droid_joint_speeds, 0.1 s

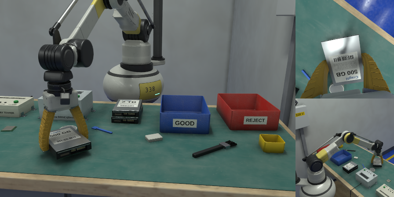R joints 54 66 123 0 90 -52, 466 -590 880, 0 0 -100, -3 -100 0, 98. Torso joints 178. Camera 1197 -859 1249, -75 60 -29, 63 78 0

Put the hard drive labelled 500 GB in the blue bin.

[-0.12, -0.46, 0.00, 0.00, 0.00, 0.33, 0.24, 0.000]
